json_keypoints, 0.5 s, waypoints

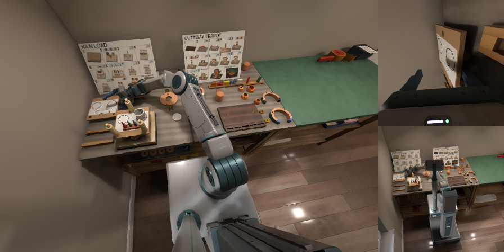R 583 521 901, -26 94 -23, 0 -24 -97, 95. Base. Camera -9 139 1493, 51 -9 -86, -17 -99 0
{"arm": {"points": [614.6, 408.4, 928.6, 583.3, 534.7, 956.5, 583.3, 506.9, 844.6]}, "base": [0.0, 0.0, 0.000]}

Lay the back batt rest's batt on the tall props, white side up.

{"arm": {"points": [614.2, 408.9, 928.8, 583.0, 528.8, 930.7, 582.9, 513.9, 870.9]}}
